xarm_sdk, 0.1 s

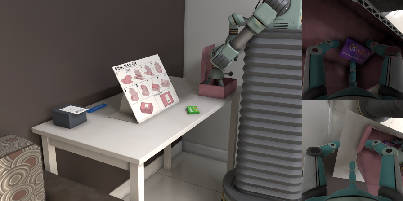R 328 -291 959, 0 0 -100, 34 94 0, 73, tips 0 -44 147, 39 22 147, -39 22 146. L 371 -63 778, 0 0 -100, -80 60 0, 76, tips 0 46 147, 39 -23 146, -40 -22 147. Base. Camera -117 1988 1373, 39 -87 -30, -91 -41 0
right.set_servo_cartesian([327.8, -291.1, 959.0, 179.9, 0.0, 160.1])
right.set_gripper_position(434)
right.move_thumb(0.0, -43.9, 147.0)
right.move_index(38.9, 21.8, 147.0)
right.move_middle(-38.5, 21.9, 146.3)
left.set_servo_cartesian([370.7, -63.3, 778.2, -180.0, -0.1, -126.5])
left.set_gripper_position(452)
left.move_thumb(0.0, 46.0, 146.5)
left.move_index(39.4, -22.6, 146.2)
left.move_middle(-40.2, -22.4, 146.5)
base.move(0.0, 0.0, 0.0)

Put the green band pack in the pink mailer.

right.set_servo_cartesian([327.7, -291.2, 959.0, 179.9, 0.0, 160.1])
right.set_gripper_position(435)
right.move_thumb(0.0, -43.7, 147.1)
right.move_index(38.9, 21.9, 147.0)
right.move_middle(-38.6, 21.9, 146.2)
left.set_servo_cartesian([370.7, -63.6, 801.3, -179.9, -0.1, -126.6])
left.set_gripper_position(458)
left.move_thumb(0.0, 46.1, 146.5)
left.move_index(39.9, -22.3, 146.2)
left.move_middle(-40.6, -22.4, 146.5)
base.move(0.0, -0.1, 0.0)
